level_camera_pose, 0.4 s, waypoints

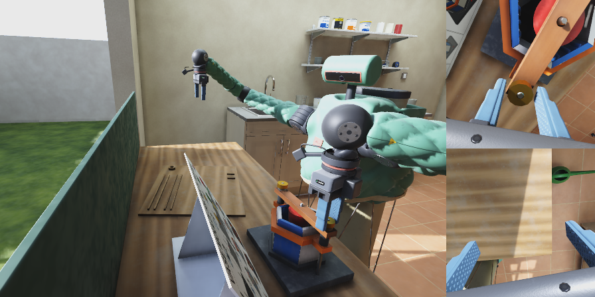R -125 169 1402, 0 100 0, -38 0 92, 110. L 238 311 452, 0 100 0, 82 0 57, 38. Camera 1344, 1 32 95, 100 -3 0
R469542601500600500462500592110 L559578363500600500582500557038

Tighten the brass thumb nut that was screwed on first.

L559574363500600500582500557038
